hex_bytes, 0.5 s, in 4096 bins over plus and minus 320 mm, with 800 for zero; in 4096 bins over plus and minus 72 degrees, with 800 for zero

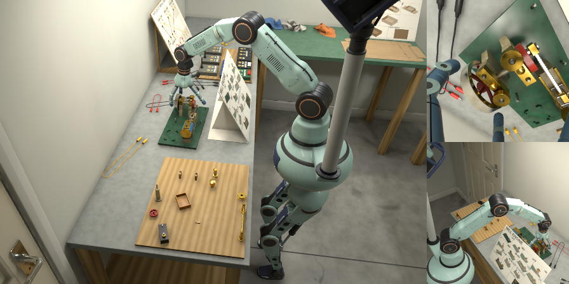R -129 896 1381, -8 100 1, 19 3 -98, 142, tips 0 -68 148, 98 56 127, -56 34 147. Base. Camera 1853, 2 65 76, 100 -3 0

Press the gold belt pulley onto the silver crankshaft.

7ED7FB700800800800000800800800800800800800800800800800800
